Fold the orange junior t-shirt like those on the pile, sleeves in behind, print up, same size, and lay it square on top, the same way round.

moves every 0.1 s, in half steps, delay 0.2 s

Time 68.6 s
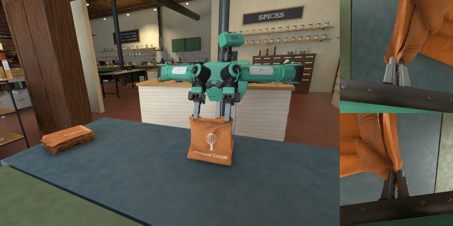C518 R524568431481586452469448420006e494526542 L555570419481586452531552580004e652531481

R492504479494500502500 L493504478496500501500
R500518497494500502500 L500518497494498502500
R503526510494500502500 L504526509494500502500
R508528514 L507528512494500502500
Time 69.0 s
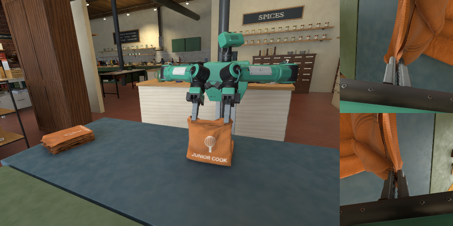C518 R522568426480584449470446422006e496527540 L553571414481584449530554579004e649531481

R511534524494500502500 L511532522494500502500
R515536534492500503500 L514538535494500502500
R516538541492500503500 L517538540492500503500
R517538542494500502500e476514515 L517536542492500503500
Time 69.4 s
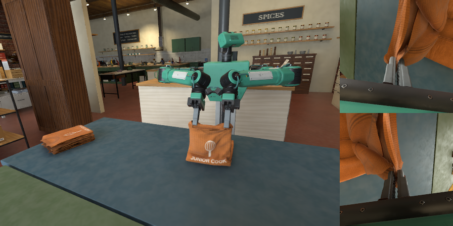C518 R524576430479581446471442424006e492530542 L555578418480582446530558576004e654534480

R516538541494500502500e478510517 L517538540492500503500
R515536539492500503500 L517540540492500503500
R517538540492500503500 L516538541492500503500
R516538541492500503500 L517538540494500502500e519516498
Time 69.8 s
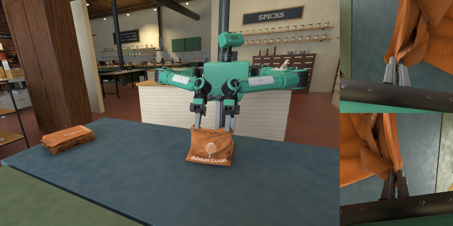C518 R528584438478578442472438427005e486532546 L558586426477578441528563573004e662538479

R516538541492500503500 L516538541494500502500
R516538541492500503500 L516538538492500503500
R516540541492500503500 L517538540492500503500
R517536540492500503500 L516536538492498503500
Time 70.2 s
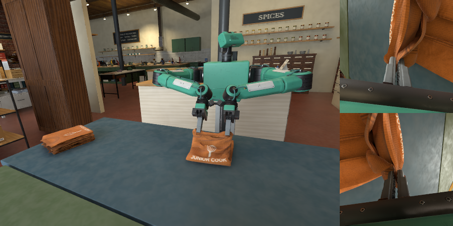C518 R531592446476574438473433431005e483536549 L561594434476574438527567569004e667542479

R514530535494500502500 L514532532494498502500
R509524528494500502500 L511526527493500500500
R508522524494500502500 L508522524494500502500
R511524524494500502500e497512502 L508522524492500503500
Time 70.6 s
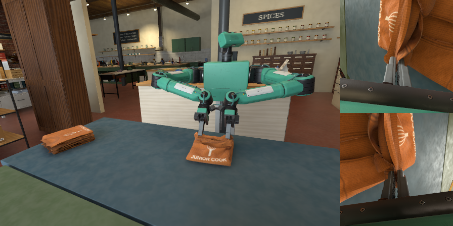C518 R533599452475571434475429434005e480540551 L564601441475571434525571566004e670546479

R511522524494500502500 L510520523494500502500
R508518524494500502500 L513520523494500502500
R507514522497500502500 L508516521
R507510520 L507512520e503504500
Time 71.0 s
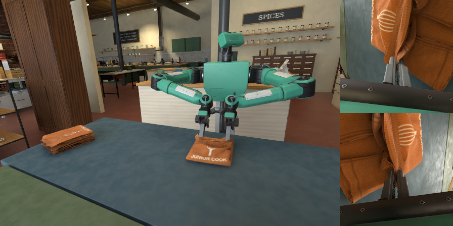C518 R535604457474568431476426437005e479543552 L566606445474568431524574563004e672550479

R506508518 L506508518
R506508518 L508506517
R504504512 L505504514
R502500506
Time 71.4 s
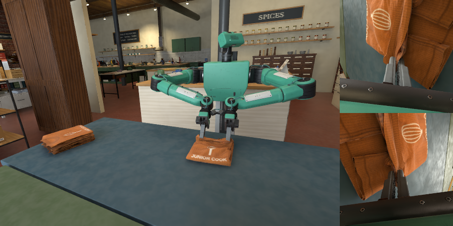C518 R536606460474567431476426437005e479544552 L567608449473567431524574563004e672550480

hold
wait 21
R501496502500500500519 L501496502500500500520
R501494502 L501494502
R501492502 L501492502
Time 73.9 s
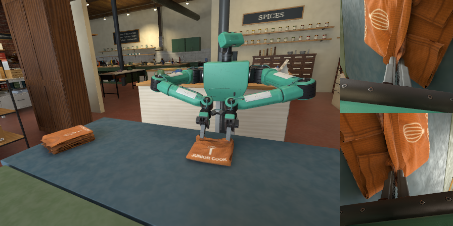C518 R537607461474567431476426437005e479544552 L567609450473567431524574563004e673551480

R501492504 L501492504
R506492515 L506490515
R512490529502500499500 L511488527502500499500
R515488536503500498500 L514488535503500498500
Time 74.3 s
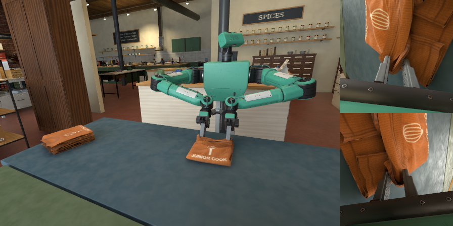C518 R537605462474567431476426437024e478544552 L567608450473567431524574563024e673550480

R513486533506502498500 L513486533506500498500
R507474522516502495500 L508476524515500494500
R504462512526500491500e500462500 L505462514524500489500e499486498
R502452506530500487500e501454502 L502452509530500487500e492456496
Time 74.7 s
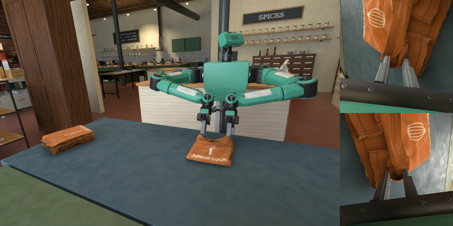C518 R539603468474570433475429435024e477542553 L570605456474570433525571565024e675548480

R502456503532500486500 L501456504533500487500
R493470480533500487500 L491466482533500487500
R482488456533500487500 L483488458533500487500
R478500441533500487500 L477500443533500487500
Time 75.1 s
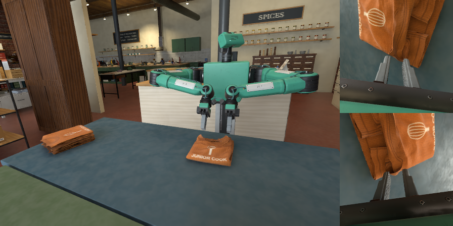C518 R540595469481585450469447421024e479534553 L570597457481585450531553579024e672541479

R477502440533500487500 L477502440533500487500
R477498443530500487500 L477496443533500487500
R477498447530500487500 L477496447532500489500
R483508458526500491500 L481508459526500491500
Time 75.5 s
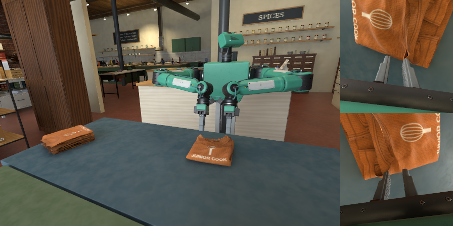C518 R535594457489596473466471411024e487536546 L565597445490596472534529589024e661541479

R490520470520500493500 L489520468520500493500
R489526476516500495500 L493526475517500492500
R489522478515500494500 L492524479515500494500
R494514489 L493514488509500496500
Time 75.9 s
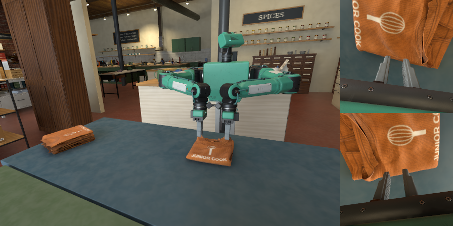C518 R532597448496599490464490407024e497540538 L562599436497599491536510593024e648544481

R498506497 Le479498506
R501498502500500500500
R502496503 L502496503498500501500
hold
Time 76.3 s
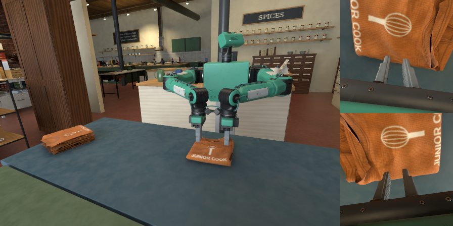C518 R530600445499600496464496407024e500541536 L561602434499600497536503593024e643544482

R500500503 L501500502
R502508509501500502500 L504508509
R508518517503500500500 L505518516503500500500
R510524520 L507526520504500499500
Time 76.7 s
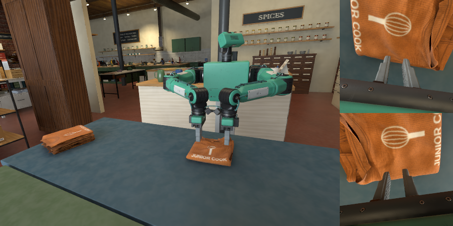C518 R531600445499600497464496407024e500542536 L561602434499600496536504593024e644544481

R509524518503500500500e500508500 L507526520
R507524520504500499500 L507526520502500499500
R510522520 L508522521503500500500
R511516524 L509514526
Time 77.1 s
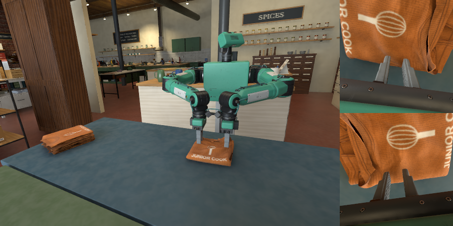C518 R532605449499600499464498407024e499543537 L562608437499600498536502593024e646548481

R512506529 L511506532502500499500
R513500533 L513502533
R512500536 L514502532e519500498
R514502535 L514502532e522498499
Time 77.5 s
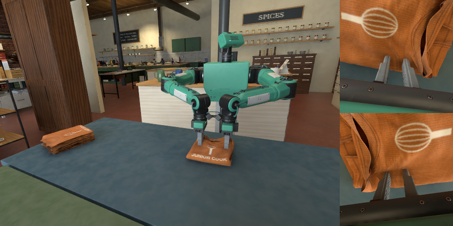C518 R534608454499600500464499407024e495545539 L564611442500600500536500593024e651550480

R513502533 L514500532
R514502532 L513502533
R513500530 L511502532
R510500530 L510500530
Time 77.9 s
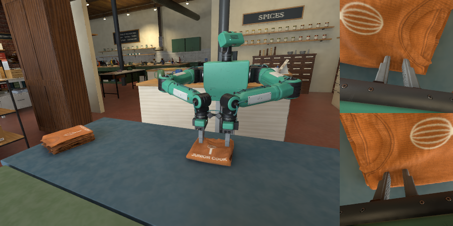C518 R537609460499600500464499407024e491544542 L567612449500600500536500593024e656549480

R511500527 L510500530
R511500527 L511500527
R511500527 L512500526
R511500527 L512500526
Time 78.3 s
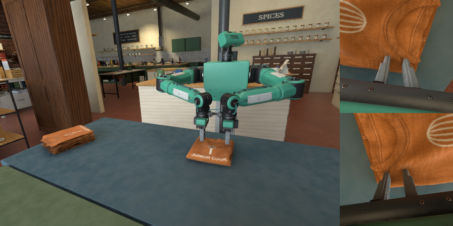C518 R539610466499600500464499407024e488544544 L569612455500600500536500593024e659550480

R511500527 L511500527
R511500527 L509500526
R509500526 L509500526
R509500526 L511500527e512494499
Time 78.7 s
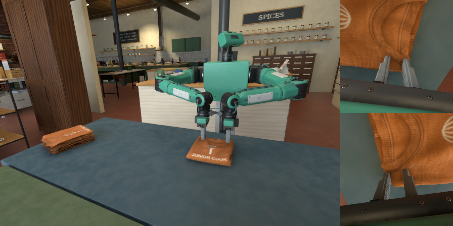C518 R541610471499600500464499407024e485544546 L571612460500600500536500593024e663550479

R511496524e496496505 L511498527e509492498
R508480521 L510480520e507494500
R505460516 L508460514e507486500
R502454516 L507454512
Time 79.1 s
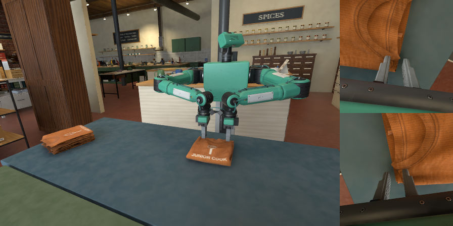C518 R543610476499600500464499407024e484543548 L573612465500600500536500593024e665549479

R502456513 L506456511
R500470507 L504470509
hold
hold
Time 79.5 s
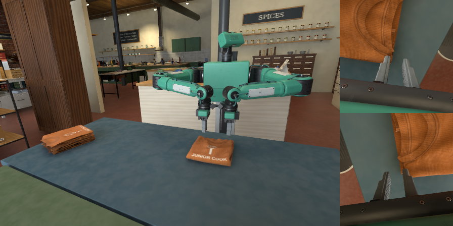C518 R543601479499600499464499407024e482539549 L574604467500600500536500593024e667545479

hold
hold
R492498479 L492498476
R481496452 L480496450
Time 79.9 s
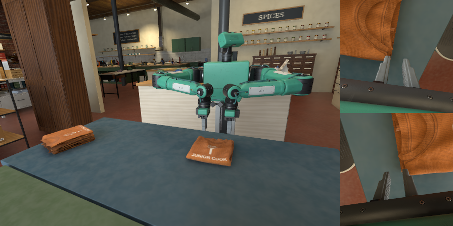C518 R543601479499600500464499407024e482539549 L574603467500600500536500593024e667545479

R476498435502500499500 L475496437
R476498438 L476498438
R477496440e535502473 L476496438
R477496443e538498471 L477498443
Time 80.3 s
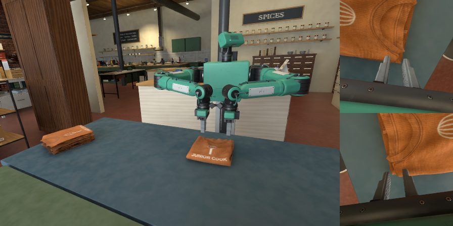C518 R539601469500600501464501407024e487541545 L570603457500600501536499593024e660546479

R483510455 L480510457
R489526473 L489524473e470506503
R492536483 L493534480e475512504
R494532485 L492530483
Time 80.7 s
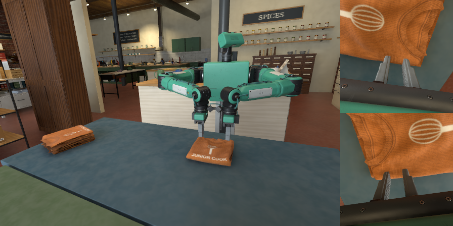C518 R535602458500600501464501407024e493542540 L566605446500600501536499593024e653547480

R497518490 L496520491
R499508498
hold
hold
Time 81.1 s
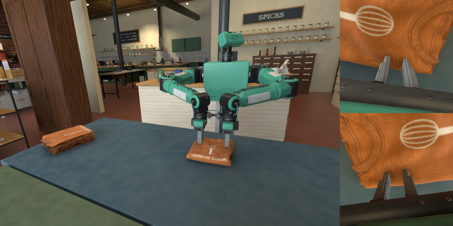C518 R534608455500600501464501407024e495544539 L565610443500600500536500593024e651548480

hold
hold
R501500502 L501500502
hold
R501502502 L501502502
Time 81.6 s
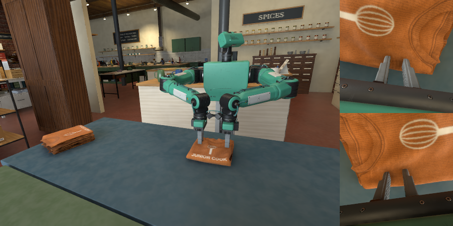C518 R534608455500600500464500407024e495544539 L565610443500600500536500593024e651548480

L501502502
R500502503 L501502502
R500502503 L500502503
L500502503
